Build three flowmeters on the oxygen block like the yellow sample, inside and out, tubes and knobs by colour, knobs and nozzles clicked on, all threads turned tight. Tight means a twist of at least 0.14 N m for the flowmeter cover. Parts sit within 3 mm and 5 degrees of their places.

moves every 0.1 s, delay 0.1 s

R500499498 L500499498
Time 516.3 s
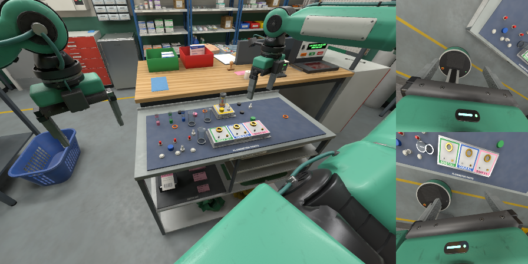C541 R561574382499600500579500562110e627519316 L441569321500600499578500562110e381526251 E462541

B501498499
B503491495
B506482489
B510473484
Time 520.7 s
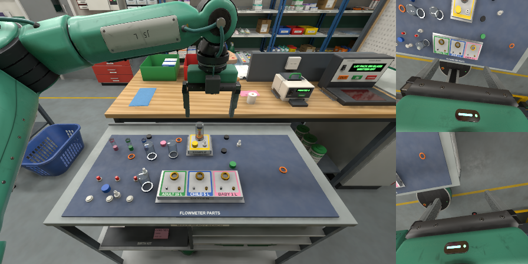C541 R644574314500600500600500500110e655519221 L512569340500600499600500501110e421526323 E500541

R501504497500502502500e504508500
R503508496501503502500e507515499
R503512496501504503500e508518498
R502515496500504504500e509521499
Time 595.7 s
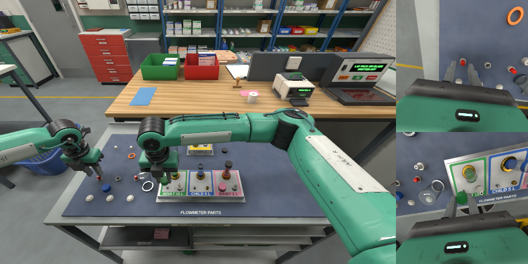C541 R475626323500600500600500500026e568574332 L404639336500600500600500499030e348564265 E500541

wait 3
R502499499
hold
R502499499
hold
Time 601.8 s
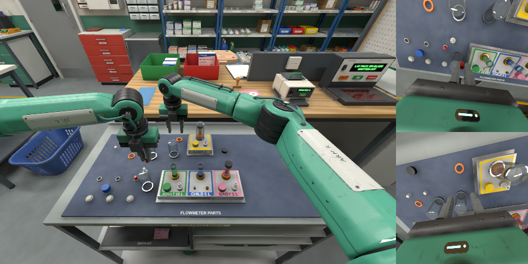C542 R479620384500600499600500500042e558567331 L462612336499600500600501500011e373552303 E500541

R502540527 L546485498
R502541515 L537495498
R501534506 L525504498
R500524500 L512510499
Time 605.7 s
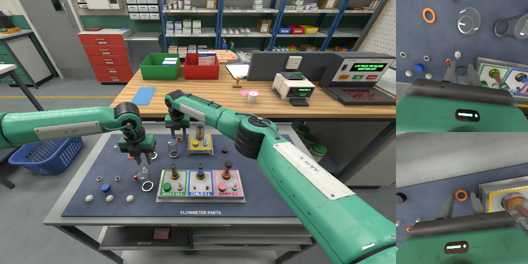C542 R479641395500600500600500500042e545579328 L451631344501600500600499499030e370561301 E500541

L498511500
hold
hold
hold
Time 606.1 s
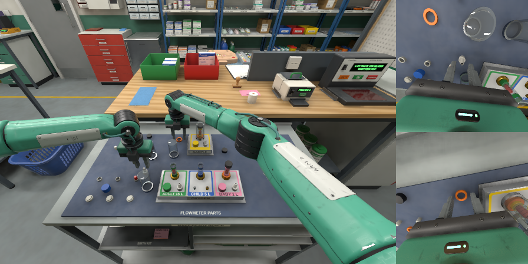C542 R479641395500600500600500500042e545579328 L448636344501600500600499499030e369563300 E500541

hold
hold
L501508499500500501500
L501516499
L501517499
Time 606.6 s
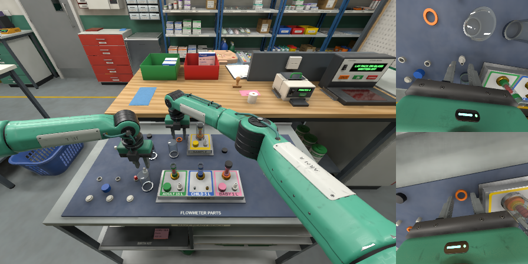C542 R479641395500600500600500500042e545579328 L448637344500600500600500499030e369564300 E500541

L501514498
L501508499
L501502499
hold
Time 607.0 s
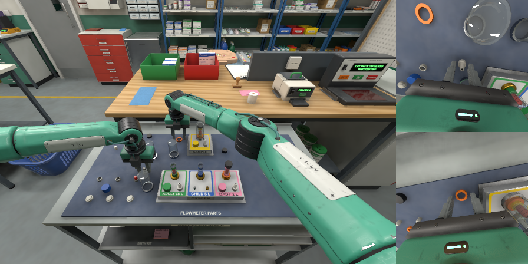C542 R479641395500600500600500500042e545579328 L448644344500600500600500499030e370567301 E500541

hold
L501499499501499500470
hold
L501499499500500500500
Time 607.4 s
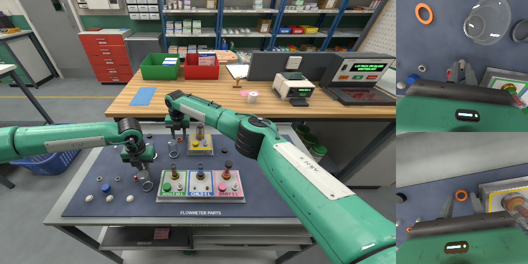C542 R479641395500600500600500500042e545579328 L448644344500600500600500500011e370567300 E500541

hold
L501495499
L501488499
L502476498
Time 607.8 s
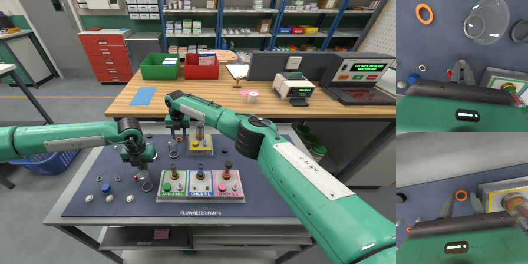C542 R479641395500600500600500500042e545579328 L449643344500600500600500500010e370567300 E500541

L506463497
L513454495
L522453491e511478510
L531458488e519477516
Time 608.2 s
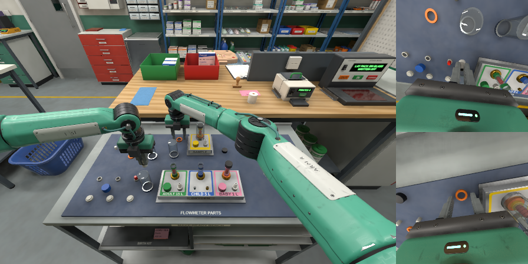C542 R479641395500600500600500500042e545579328 L454624342500600500600500500010e371558302 E500541

L540466486
L547476483
L550485482
L552491482
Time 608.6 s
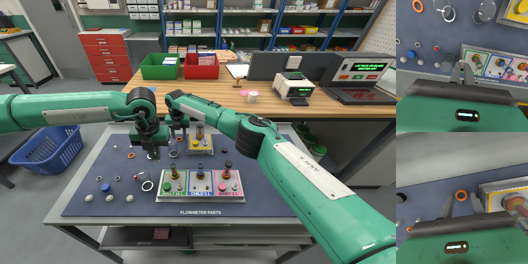C542 R479641395500600500600500500042e545579328 L470613337499600500600501500010e380552309 E500541

L553496481
L553500481e545496525
L553501481
L551505482
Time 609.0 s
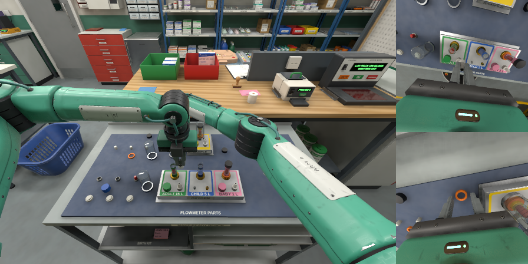C542 R479641395500600500600500500042e544579328 L492613329499600500600501500010e398550320 E500541

L549512483
L539520486
L525528490
L512528495500500499500
